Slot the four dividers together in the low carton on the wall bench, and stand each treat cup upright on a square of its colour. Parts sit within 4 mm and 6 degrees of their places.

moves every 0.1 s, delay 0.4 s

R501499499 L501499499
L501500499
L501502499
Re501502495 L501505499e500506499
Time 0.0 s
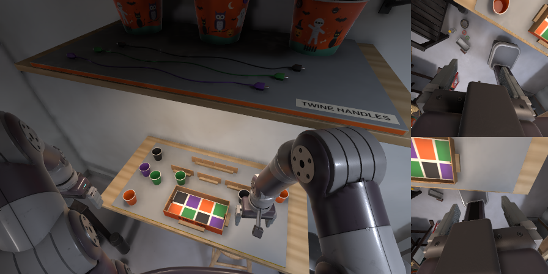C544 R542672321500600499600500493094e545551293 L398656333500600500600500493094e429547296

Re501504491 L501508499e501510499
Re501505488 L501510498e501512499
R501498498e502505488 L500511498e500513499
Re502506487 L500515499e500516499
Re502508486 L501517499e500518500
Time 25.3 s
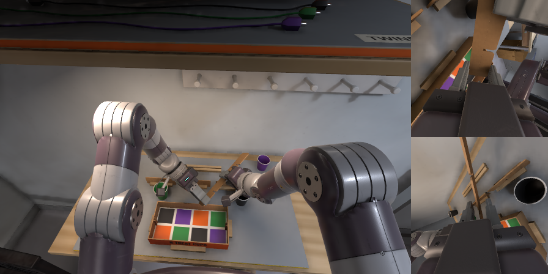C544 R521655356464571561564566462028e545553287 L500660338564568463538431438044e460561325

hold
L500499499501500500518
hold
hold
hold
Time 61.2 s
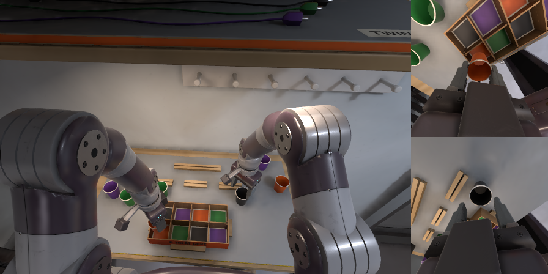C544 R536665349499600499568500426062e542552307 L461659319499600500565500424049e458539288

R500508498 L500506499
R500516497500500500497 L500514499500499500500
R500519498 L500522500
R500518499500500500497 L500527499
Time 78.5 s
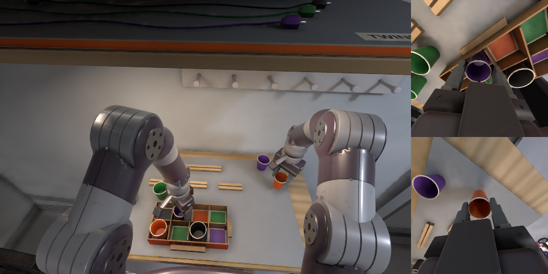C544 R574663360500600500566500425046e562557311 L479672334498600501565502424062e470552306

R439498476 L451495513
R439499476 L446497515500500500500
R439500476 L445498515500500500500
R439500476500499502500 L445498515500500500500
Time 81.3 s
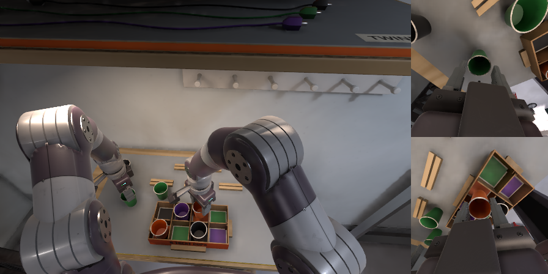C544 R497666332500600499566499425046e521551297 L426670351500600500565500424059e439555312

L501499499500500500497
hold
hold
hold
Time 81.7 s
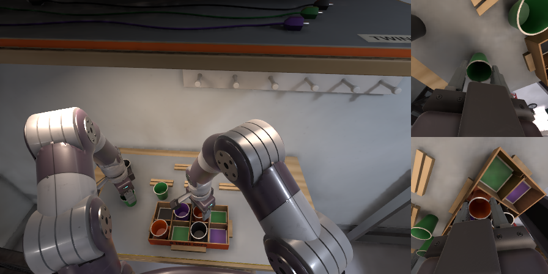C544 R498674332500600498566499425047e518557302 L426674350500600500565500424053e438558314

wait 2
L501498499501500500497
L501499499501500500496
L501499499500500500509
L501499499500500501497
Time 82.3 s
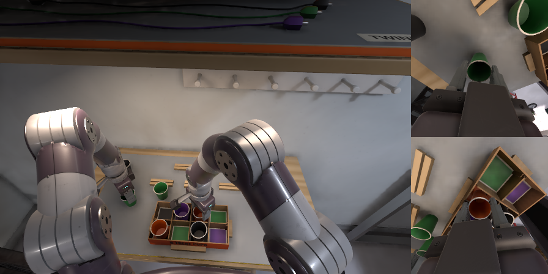C544 R498674332500600499566499425046e518557302 L426674351500600500565499424051e438558315

L500499499500500501496
L501499499500500500509
L501499499500500500497
hold
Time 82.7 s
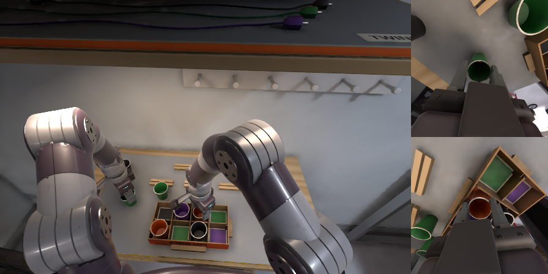C544 R498674332500600499566499425046e518557302 L426674351500600500565500424050e438558314

hold
L501499499500500500496
L501499499500500500509
L501499499500500500497
L500499499500500500509
hold
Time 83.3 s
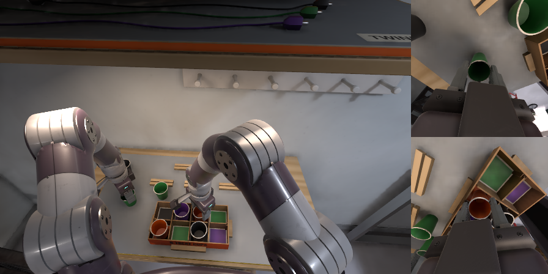C544 R498674332500600499566499425046e518557302 L426674351500600500565500424047e438558314

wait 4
R501500499500500501516 L501491499
L502482499
L505469497
R501498499 L510460494
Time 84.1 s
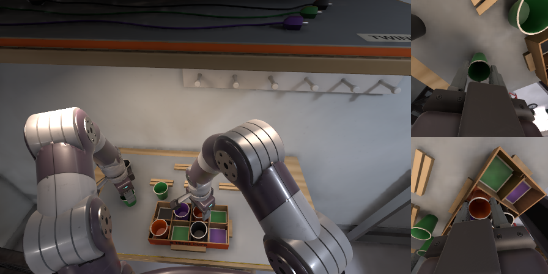C544 R498674332500600499566499425046e518557302 L426674351500600500565500424047e438558314

R501490499 L524462485
R504483501 L538472476
R515481511501497499500 L547484471500500500500
R528484523501494499500 L550494469
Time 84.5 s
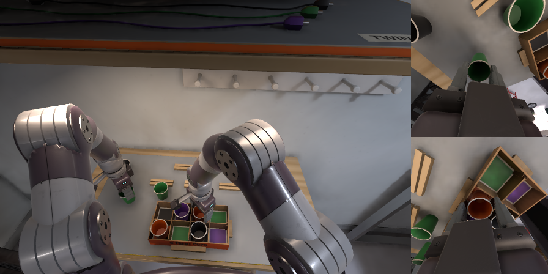C544 R498674332499600498566499425062e518557302 L427664350500600500565501424047e440553310

R539490533501491499500 L551498468
R545496539501490499500 L552499468
R548500541502490499500 L552500468
R549500541502489498500 L551500468
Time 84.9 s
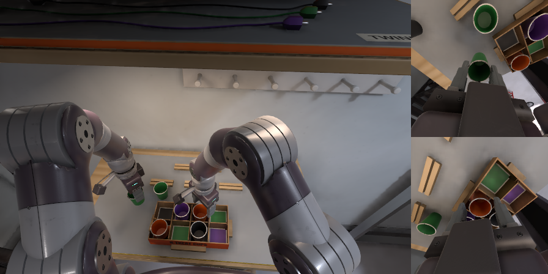C544 R502668336500600499569500427062e521554301 L442654341499600501565502424047e449544298

R549500540502489498500 L547503469500499499500
R549499541503489499500 L542506472
R549500541503489499500 L528511482499500499500
R549500542502489498500 L513513491
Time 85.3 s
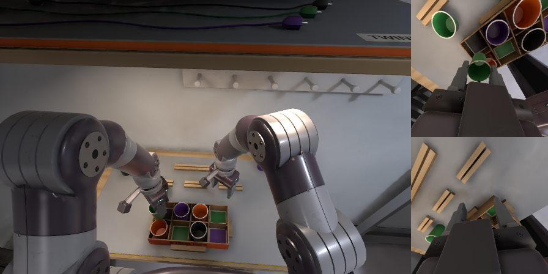C544 R520666352500600500578500438062e532555307 L464654327499600501565502424047e458540289

R548500542502490498500 L504509497
R547500541502490499500
R546499539503490499500
R543499536503490499500
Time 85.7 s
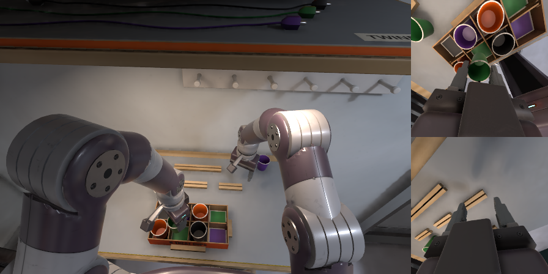C544 R541666369501600503587501452062e542560316 L478658319499600501566501425047e464540285

R532500527502493499500
R521500518501496499500
R510499509501498499500 L499500499
hold
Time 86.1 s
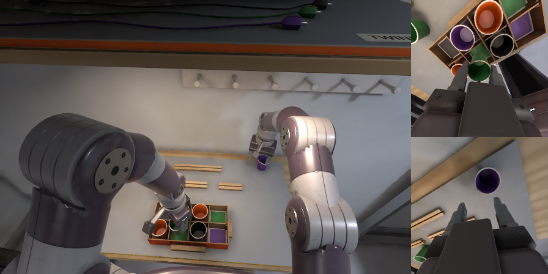C544 R561666386501600506594501465062e553570324 L479659318499600501566501425047e466541287

hold
hold
hold
hold
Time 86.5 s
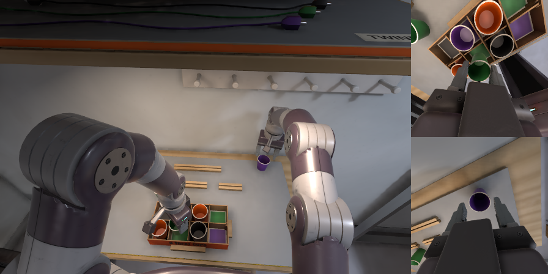C544 R568667393501600507596501471062e559577327 L478660318499600500566501425047e466541287

hold
L499499499
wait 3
R499507498499500500500 L500507499
R499516497498500501497 L500515499
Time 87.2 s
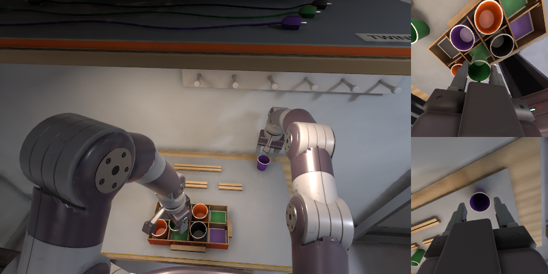C544 R568667393501600507596501471062e559577327 L478660318499600500566501425047e466541287

R499520498 L500523500
R499518499500500500497 L500527500
R499510499 L499523499
R499503498500500500497 L499514498
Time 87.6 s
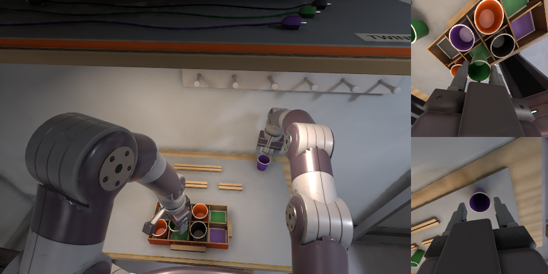C544 R568669393501600506596501471062e559578328 L478662318499600500566501425047e466542288

L499506498
R500498499500500500497
hold
R500499499 L500500499
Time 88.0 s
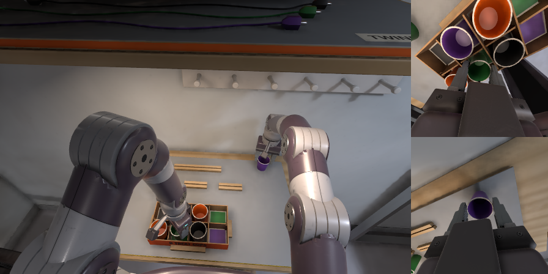C544 R568675392501600505596501471054e559582329 L478672318499600500566501425047e470548296

hold
hold
R500499499500500500497
R500499499500500500496
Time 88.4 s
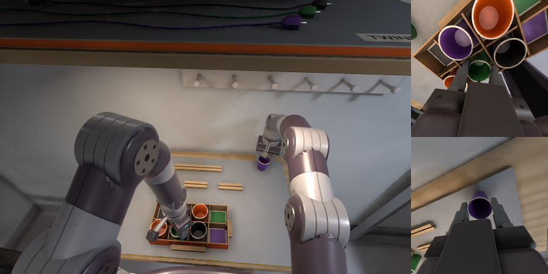C544 R568675392500600505596501471051e559583330 L478673318499600500566501425047e470549298

R500499499500500500509
R499499499500500500497
hold
hold
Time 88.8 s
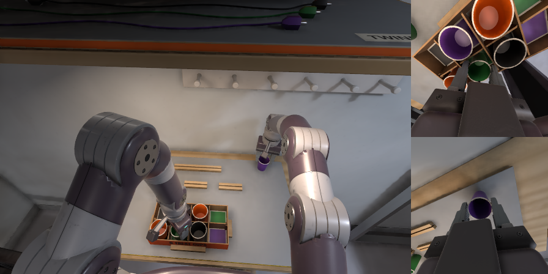C544 R568675392500600505596501471050e559583330 L478673318499600501566501425047e470549298

R500499499500500500496
R500499499500500500509
hold
hold
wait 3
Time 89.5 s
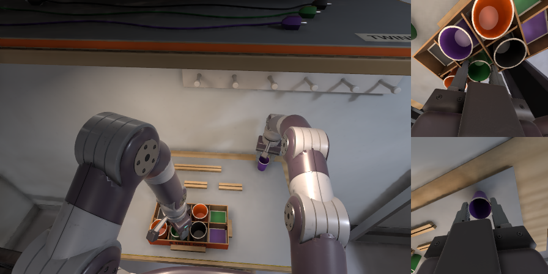C544 R568675392500600505596501471048e559583330 L478673318499600500566501425047e470549298

hold
R499499499
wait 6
R499491498 L500500499500500500515
R498481496
R493469489500496500500
R487461479500492500500 L499498499
R478464467500488500500 L499491499
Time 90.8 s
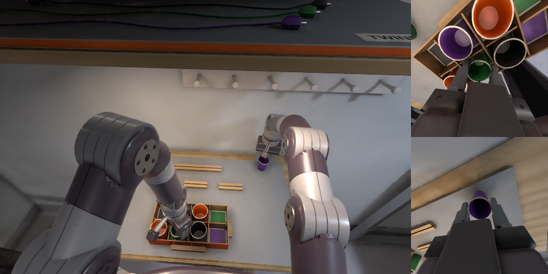C544 R568675392500600505596501471048e559583330 L478673318499600500566501425047e470549298

R471473457500484500500 L498485501
R466483452499482500500 L491484508
R465490450499482500500 L481487519
R465496449498482500500 L470492530
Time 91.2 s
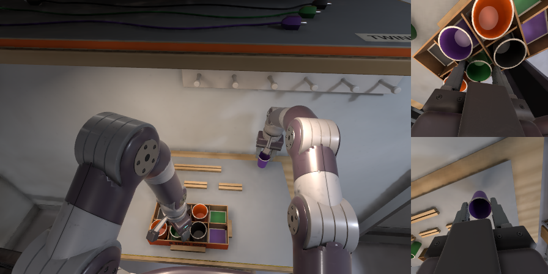C544 R564662386500600506598501478048e557572324 L478672317499600500566501425062e470549298

R465498449498482501500 L463496538
R465499449499482501500 L459498542
R465500449499482501500 L458498542501500501500
R465500448499481501500 L458498542
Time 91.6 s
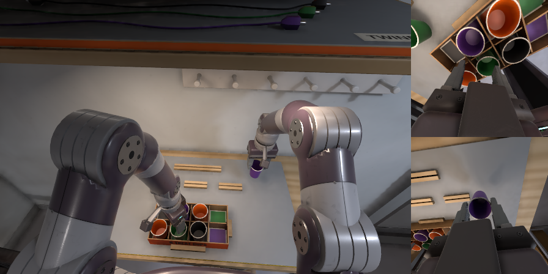C544 R550655367499600506600500503048e550555312 L473666324500600500566500425062e466546296

R465500448499481501500e485485475 L458499542502500501500e488507511
R465500448499482500500 L458499542
R466501449499482500500 L458499542
R467504451499482501500 L458498542
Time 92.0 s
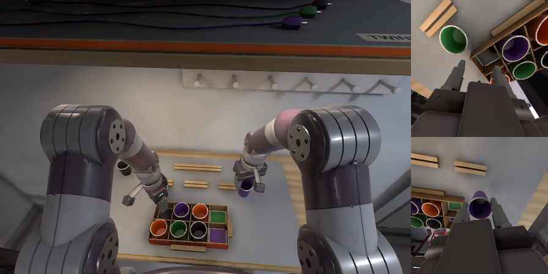C544 R535655346498600505596501529048e544546299 L456665341500600500566500425062e457548304

R471508456499484501500 L458498542
R480511469499488501500e492500492 L459498543502500501500e478519525
R489513482499493501500 L459499542
R495508493499497501500 L461499541
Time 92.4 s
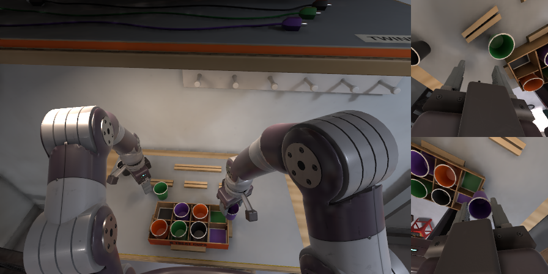C544 R521656325497600505585500553048e538541287 L439665359500600501566501425062e448555312

R499503497 L464499537
L473499527
L484499516
L493498508
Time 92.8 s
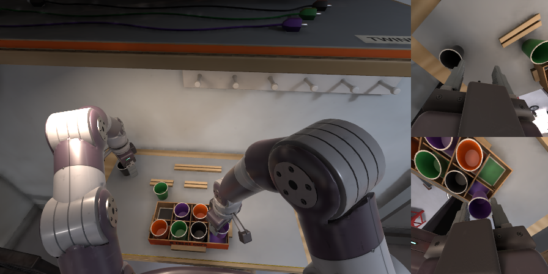C544 R513661314496600503576501565048e533541284 L421665377500600501566501424062e438564322

L498499502
hold
hold
hold
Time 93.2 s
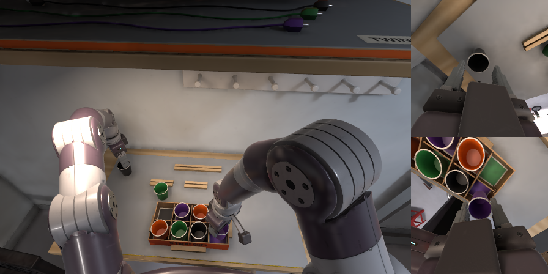C544 R513661314495600503576502565048e533542284 L411665387500600502566502424062e433574328

hold
L502498499
R502499500
L502498499
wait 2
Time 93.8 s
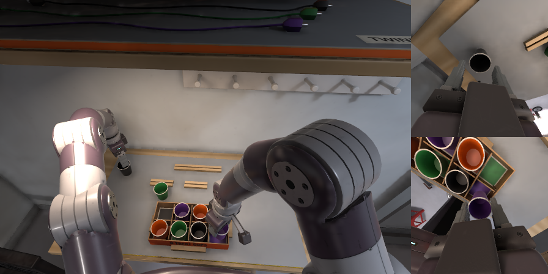C544 R513661314495600503576502565048e532542284 L411665388499600502566502425062e432575329

hold
R500507499500499500500 L500508498499501500500
R499515500 L500517498498501499497
R498523501 L500521498
R498527500 L500519499
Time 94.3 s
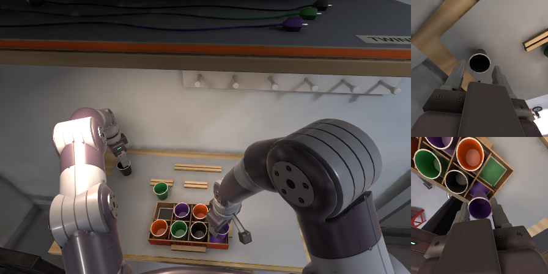C544 R513661314495600503576502565048e533542284 L411664388499600502566502425062e432575329

R499522499500500500500 L501511499500499500497
R501514498 L501502499
R502507498 L501498498500500500497
hold
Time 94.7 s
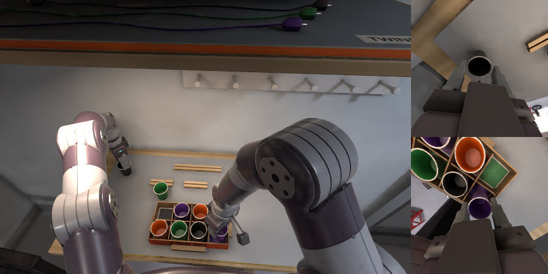C544 R513667315496600502575502566048e529545289 L411670388500600500565500424059e431579331

L501499499500500500497
hold
hold
L501500500500500501497
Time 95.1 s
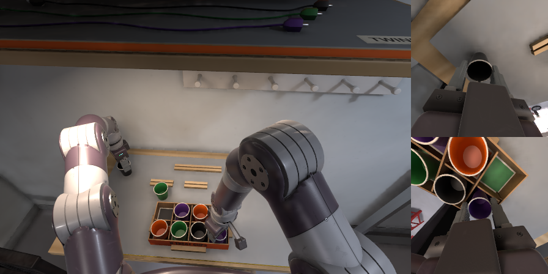C544 R512674314496600502575502566049e526550294 L411674387500600500565500424053e431581331

hold
hold
hold
hold
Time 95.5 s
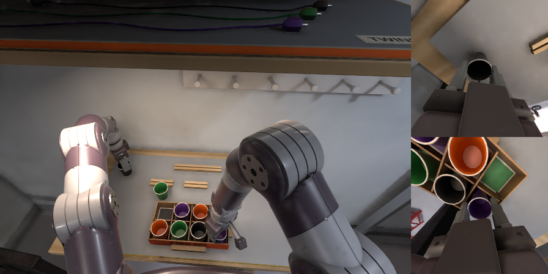C544 R512674315496600502575502566048e526550294 L411674388500600500565500424050e431581331

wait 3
L501499499501500500497
L501499499501500500496
L500499499500500500509
L500499499500500500497
R501499499500500500514
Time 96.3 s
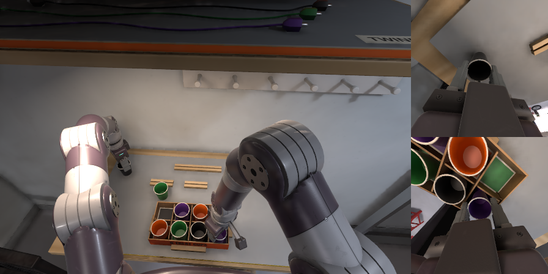C544 R512674315496600502575501566048e526550294 L411674388500600500565500424049e431581332

L501499499500500500500
L501499499500500500496
L501499499500500500509
R500497499 L501499499500500500509
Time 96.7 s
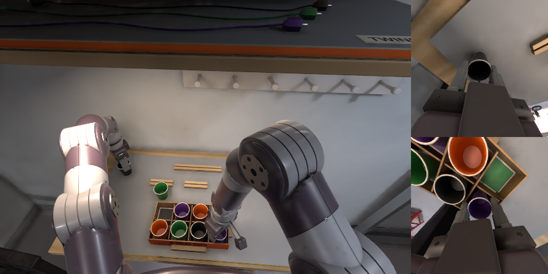C544 R512674314496600502575502566048e526550294 L411674388500600500565500424048e431581331

R500491500
R497484503
R488481509
R476484517
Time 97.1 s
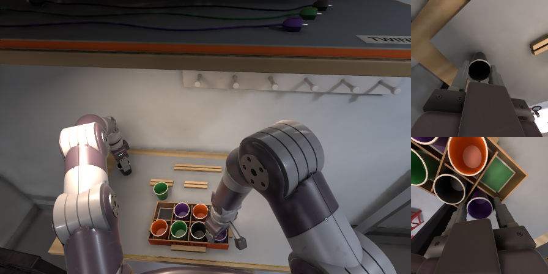C544 R512674314496600502575502566062e526550294 L411674388500600500565500424045e431581331

R464491525501500500500
R457496531
R456498532
R455498533501500501500
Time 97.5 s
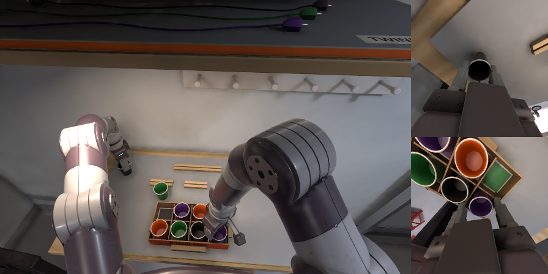C544 R510669316496600502575502566062e527547291 L411674388500600500565500424046e431581331

R455498533
R455499532
R455499532502501501500
R456499532
